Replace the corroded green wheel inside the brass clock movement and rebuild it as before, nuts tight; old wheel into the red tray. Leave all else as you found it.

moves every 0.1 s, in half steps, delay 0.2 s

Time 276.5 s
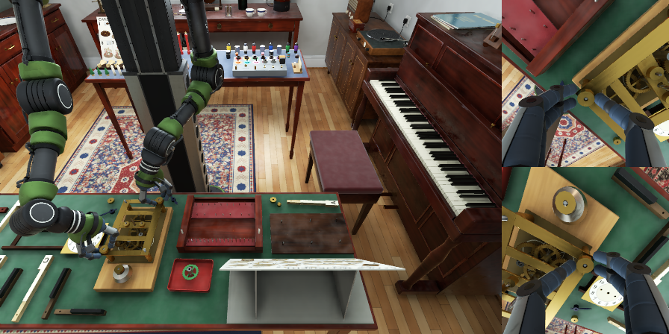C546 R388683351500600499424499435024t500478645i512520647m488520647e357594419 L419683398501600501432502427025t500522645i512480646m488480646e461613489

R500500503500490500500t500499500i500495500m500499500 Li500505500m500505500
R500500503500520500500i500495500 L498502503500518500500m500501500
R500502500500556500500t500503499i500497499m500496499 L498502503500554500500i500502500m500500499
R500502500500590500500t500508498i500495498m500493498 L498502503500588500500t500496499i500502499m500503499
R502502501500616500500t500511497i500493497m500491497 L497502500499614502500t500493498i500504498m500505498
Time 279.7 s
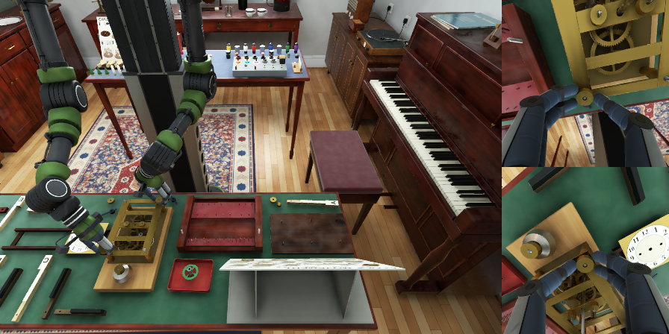C546 R388683351498600501406498534024t500479645i512520646m488520646e354607440 L419683398501600500402501521022t500520645i512481646m488482646e456614475

R502498501501358496500 L500500500499360502500t500501500
R502498501501366498500 L499500502497370500500
R502498504501380498500t500503500i500496500m500496500 L497500500496384502500t500501501i500503501m500503501
R502498504503414500500t500504500i500495500m500495500 L496500499496418502500t500501501i500504501
L496500499496454502500i500504500m500504500
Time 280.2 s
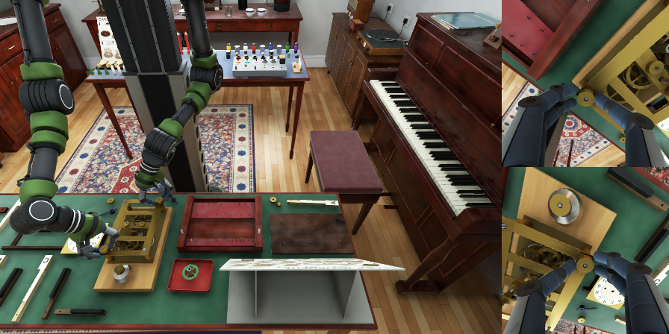C546 R388683351500600499419499442025t500478645i512520647m488520646e357596421 L419683398502600502426502432024t500521645i512479646m488480646e460613488

Rt500499500i500495500m500495500 L497500500i500506500m500505500
R499500502500502500500t500501500i500499500m500499500 L499500502499500502500i500506500m500505500
R499502502500536500500t500505498i500496498m500496498 L498500503500536500500t500499500i500501500m500501500
R500502500500572500500t500509497i500493497m500494497 L499502502500570500500t500495498i500502498m500503498
R500502500500604500500t500509497i500493497m500493497 L499502502500602500500t500492497i500505497m500505497
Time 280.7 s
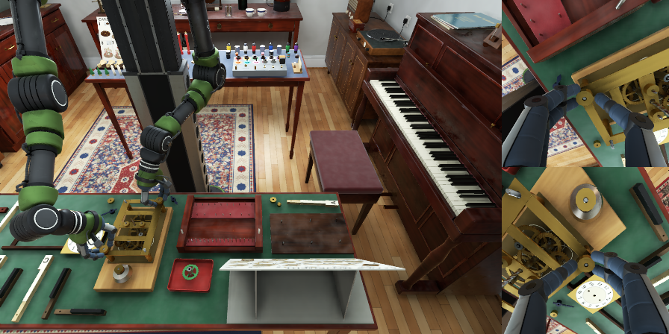C546 R388683351500600500437500422019t500480645i512517647m488517647e360588412 L419683398500600500446500416021t500523646i512484648m488484647e463613491

R500502500498626499500m500492498 L497502500499624502500t500490496i500507497m500506497
R500500500498638499500 L496500502499636502500t500493498i500505499
R500500503498646499500m500493498 L496500502499644504500t500492498i500504499
R500500503498648499500i500496499 L498500503500646503500t500494499i500503499m500504499
R500500500498648499500 L498500503500646503500t500496499i500503499m500503499
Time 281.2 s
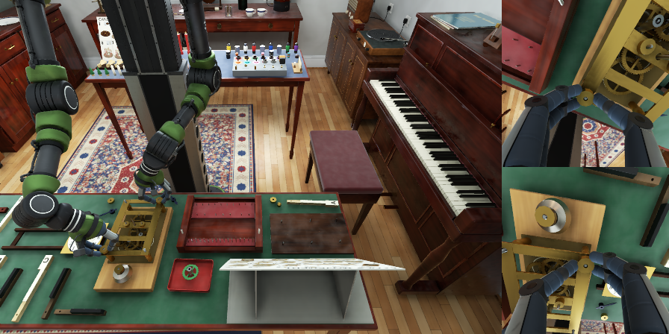C546 R388683351499600500401499486016t500482645i512514646m488516646e355600427 L419683398502600500404502473015t500519644i512487646m488486646e459614486

R500500500497642498500 L499500504500642503500
R500500500497634498500 L499500504502632501500
R500500500497620498500 L499500504502618501500
R500500500496584499500 L499500504503582500500
R502500501496540499500t500506498i500497499m500495498 L499500504503538500500t500497499i500503499m500503499
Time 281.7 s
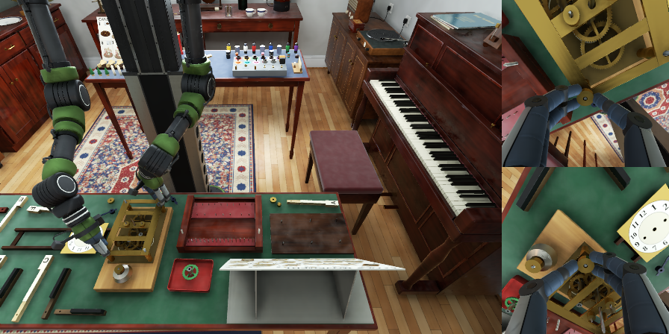C546 R388683351499600501433498574016t500482645i512514646m488516646e354608444 L419683398500600499423501564016t500519645i512486646m488486646e455614471

R502500501497482500500t500502499i500499499m500498499 L499500502503482500500t500499500i500501500m500501500
R502500501500434500500t500499500i500501500m500501500 L499500502500434500500t500501500i500499500m500499500
R500500503500398500500t500497500i500502500m500502500 L499500502500398500500t500503500i500498500m500498500
R502500501500374500500i500502500 L499500502500376500500
R503500502500362497500t500499500m500502500 L499502502500364500500
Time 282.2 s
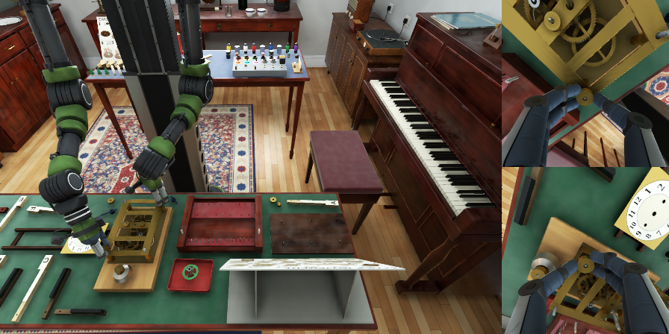C546 R387683351499600500438499578019t500480645i512516646m488517646e354609446 L419683398500600500427500569018t500520645i512485646m488484646e454614467

R504500501500354497500 L499500502499356502500
R502500501500352497500 L500500500499354502500t500499500
R502498501500352497500 L500500500498354503500i500497500m500498500
R502498501500356497500i500502500m500502500 L498500499496358502500
R502498501501366498500t500501500i500502500 L498500499496368502500
